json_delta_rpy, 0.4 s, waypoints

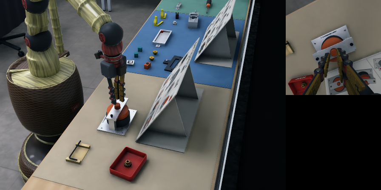R 628 -190 125, -1 1 -100, 15 99 0, 20. Base. Camera 1268 -1045 933, -41 68 -60, 86 51 -2

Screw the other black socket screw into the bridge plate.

{"arm": {"position": {"x": 4.5, "y": -19.8, "z": -1.3}, "rotation": {"roll": 0.2, "pitch": 0.0, "yaw": 50.7}}, "base": {"forward": 0.1, "left": 0.0, "turn_left": 0.0}}
